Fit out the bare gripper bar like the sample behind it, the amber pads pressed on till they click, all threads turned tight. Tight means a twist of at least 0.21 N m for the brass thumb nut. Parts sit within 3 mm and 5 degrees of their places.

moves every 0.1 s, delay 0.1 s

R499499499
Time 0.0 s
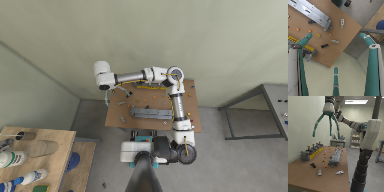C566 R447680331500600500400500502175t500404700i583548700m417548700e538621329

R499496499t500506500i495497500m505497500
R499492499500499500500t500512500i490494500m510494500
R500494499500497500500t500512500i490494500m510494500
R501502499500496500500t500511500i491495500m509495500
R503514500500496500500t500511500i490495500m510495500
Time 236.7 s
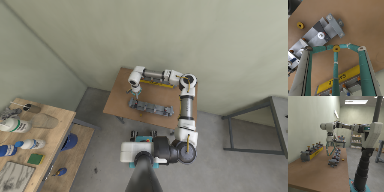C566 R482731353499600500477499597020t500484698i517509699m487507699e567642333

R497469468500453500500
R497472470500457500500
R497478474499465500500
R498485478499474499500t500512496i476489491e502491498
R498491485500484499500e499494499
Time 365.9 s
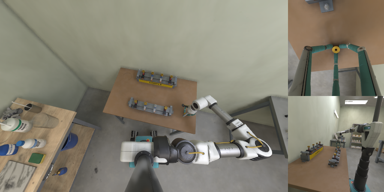C566 R600755314500600500579500562026t500481700i516509700m482510699e644657241

R499497499500499500500t500504499i494497498m505497499
R499490499500493500500t500510496i486492494m512493495
R497479499500486500500t500517494i479488491m519489492e499503492
R488469501500476500500t500517494i478488491m521488491e499501497
R477462503500467500500t500515495m521487491e500498507
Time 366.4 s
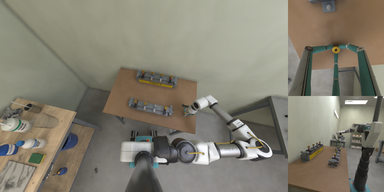C566 R600752314499600500574501567021t500484699i514508699m484510699e644657240

R463459506500462499500
R451460508500460499500
R443463510500459500500
R438467510500459500500
R436470510500459500500e487472558
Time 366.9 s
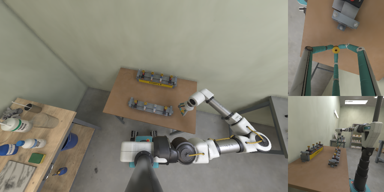C566 R585737317500600500530500595021t500484699i514507699m484510699e643653251

R435472510500460500500
R435474510500460500500
R434476510500460501500
R433478511500459501500
R433480511500460501500i478490491
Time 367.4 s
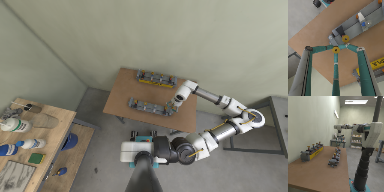C566 R558725322500600500471500596021t500484699i514507699m484510699e634640279

R435482510500462500500e458480556
R439486509500466500500e458481549
R448490508500472501500
R459495505500479501500
R474498503500487501500
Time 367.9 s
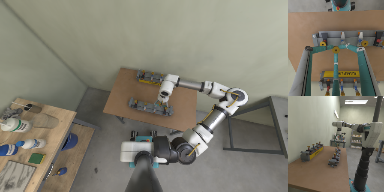C566 R533719326501600500426501567021t500484699i513508699m484509699e616631304

hold
hold
hold
hold
hold
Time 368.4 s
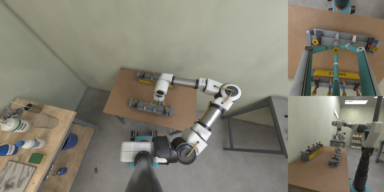C566 R527718327500600500419500559021t500484699i513508699m484509699e612631308

R498505498
R498512498
R498517498
R499518499
R499519499
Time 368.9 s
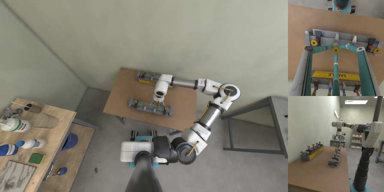C566 R526722327500600500419500559021t500484699i513508699m484509699e611632309

R499518499
R499515499e500506501
R499511499
R499508499t500514496i478491492
R498506499
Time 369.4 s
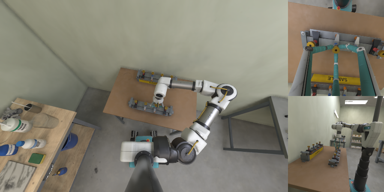C566 R526729327500600500419500559021t500484699i513508699m484509699e611635310

R499504499
hold
hold
R498500499500524500500
R498500499500549500500e499498499
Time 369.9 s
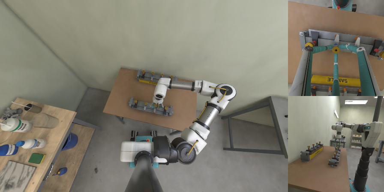C566 R526731327500600500419500559021t500484699i513508699m484509699e611636311

R498500500500567500500
R498499500500573500500
R498500500500574500500e500498499
R498500500500575500500
R498500500500575500500e499495499
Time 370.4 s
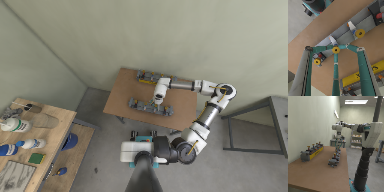C566 R526731327500600500492500600021t500484699i513508699m484509699e610635311

R498499501500576500500m522488491
R499499501500575500500
R499499501500575500500e501496498
R499500501500575500500
R499500500500576500500e500494498
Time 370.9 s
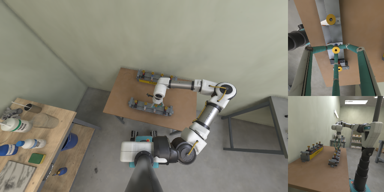C566 R526731328500600500585500553021t500484699i513508699m484510699e609633311

R500500500500576500500
R500499500500575500500
R500499500500575500500e501495497
R500500500500575500500
R500500499500575500500
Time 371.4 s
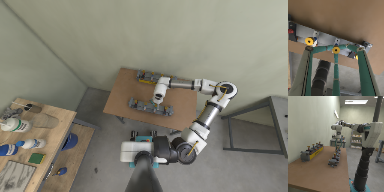C566 R526731328500600500586500448021t500484699i513508699m484510699e608631311

R500500499500575500500e502497497
R500500498500576500500t500512496i478491491m521486490
R500499498500576500500e502493496
R500499498500575500500
R499499498500575499500
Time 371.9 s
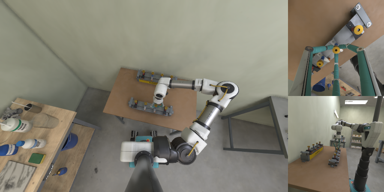C566 R527731328499600500493500400021t500485699i514508699m484510699e608629311

R499499498500575499500e498493499
R499499498500576500500i477492492
R498499498500576500500e499492498
R498499498500571500500
R498500499500551500500
